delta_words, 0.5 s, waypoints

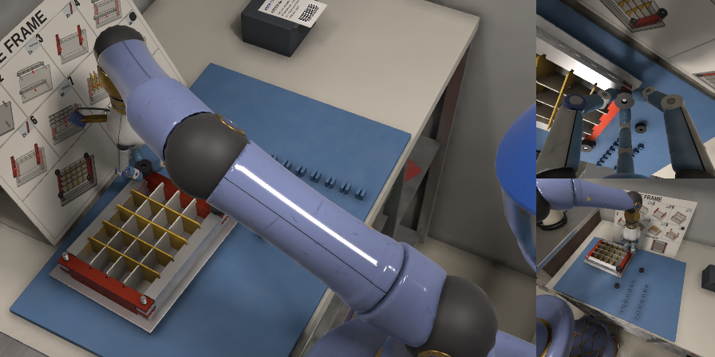R -221 1037 875, 0 100 1, 47 -1 88, 24, tips 0 -22 146, 17 9 146, -16 9 146. Base. Camera 1912, -1 78 63, 100 2 0

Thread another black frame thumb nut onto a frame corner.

R right 1 down 1 near 3 cw 67 close 16t500506497i496494498m502495498 B500500500
